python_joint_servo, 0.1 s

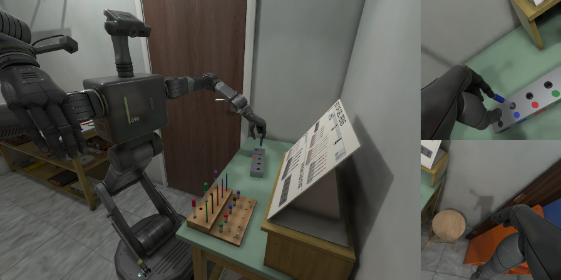R joints 108 79 -61 118 -90 99 -143, 367 -364 436, 0 0 -100, 100 0 0, 96, tips 15 -12 123, 21 106 124, 4 106 125, -13 107 122, -28 104 102. L joints 97 95 -112 118 45 -51 62, 400 477 141, 5 3 -100, -93 -36 -6, 11, tips 15 -28 124, 15 -64 124, 6 -43 74, -10 -40 66, -21 -39 59. Torso joints 296. Base. Camera 797 -464 589, -56 72 -42, 79 61 -2
right.servo_j([1.877, 1.387, -1.065, 2.052, -1.566, 1.721, -2.491])
right.gripper.move(0.096)
right.move_thumb(0.015, -0.012, 0.123)
right.move_index(0.021, 0.106, 0.124)
right.move_middle(0.004, 0.106, 0.125)
right.move_ring(-0.013, 0.107, 0.122)
right.move_little(-0.028, 0.104, 0.102)
left.servo_j([1.698, 1.652, -1.949, 2.054, 0.788, -0.891, 1.086])
left.gripper.move(0.011)
left.move_thumb(0.015, -0.028, 0.124)
left.move_index(0.015, -0.064, 0.124)
left.move_middle(0.006, -0.043, 0.074)
left.move_ring(-0.010, -0.040, 0.066)
left.move_little(-0.021, -0.039, 0.059)
torso.move(0.296)
base.move(0.000, 0.000, 0.000)

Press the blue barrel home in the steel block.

right.servo_j([1.879, 1.380, -1.066, 2.049, -1.568, 1.725, -2.490])
left.servo_j([1.679, 1.642, -1.969, 2.038, 0.780, -0.874, 1.100])
left.gripper.move(0.013)
left.move_index(0.014, -0.068, 0.126)
left.move_middle(0.006, -0.044, 0.074)
